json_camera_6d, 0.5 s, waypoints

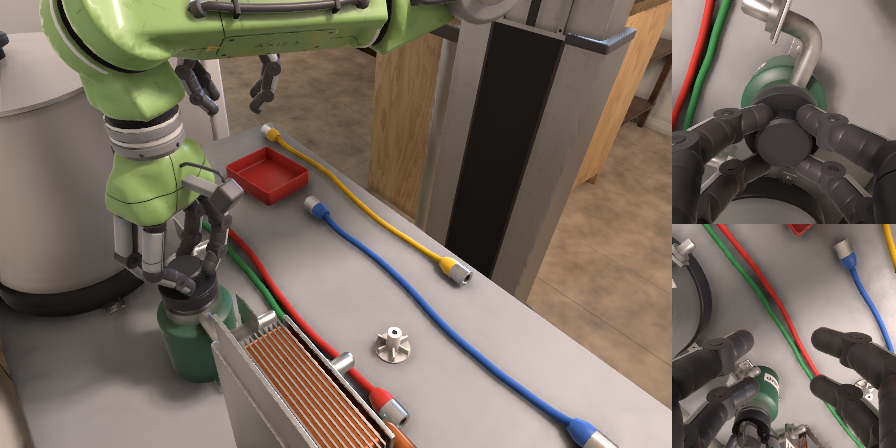R -124 -156 590, -1 76 65, 99 -7 10, 37, tips 18 -27 147, 18 26 147, -18 26 147, -18 -26 147. L -159 45 506, -1 76 65, -52 55 -66, 15, tips 19 15 146, 18 -15 146, -18 -16 146, -18 15 146. Base. Camera 1275, 1 -76 -65
{"right": {"position": [-0.124, -0.156, 0.590], "rotation": [-0.124, -0.643, 0.756, 0.992, -0.071, 0.102], "gripper": 0.037, "thumb": [0.018, -0.027, 0.147], "index": [0.018, 0.026, 0.147], "middle": [-0.018, 0.026, 0.147], "ring": [-0.018, -0.026, 0.147]}, "left": {"position": [-0.159, 0.045, 0.506], "rotation": [0.856, 0.341, -0.388, -0.516, 0.549, -0.657], "gripper": 0.015, "thumb": [0.019, 0.015, 0.146], "index": [0.018, -0.015, 0.146], "middle": [-0.018, -0.016, 0.146], "ring": [-0.018, 0.015, 0.146]}, "base": [0.000, 0.000, 0.000]}

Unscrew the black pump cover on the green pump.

{"right": {"position": [-0.124, -0.156, 0.590], "rotation": [-0.120, -0.643, 0.756, 0.993, -0.067, 0.100], "gripper": 0.037, "thumb": [0.018, -0.027, 0.147], "index": [0.018, 0.026, 0.147], "middle": [-0.018, 0.026, 0.147], "ring": [-0.018, -0.026, 0.147]}, "left": {"position": [-0.159, 0.044, 0.505], "rotation": [0.876, -0.305, 0.375, 0.483, 0.572, -0.663], "gripper": 0.000, "thumb": [0.019, 0.012, 0.144], "index": [0.018, -0.008, 0.143], "middle": [-0.018, -0.008, 0.143], "ring": [-0.018, 0.007, 0.143]}, "base": [0.000, 0.000, 0.000]}
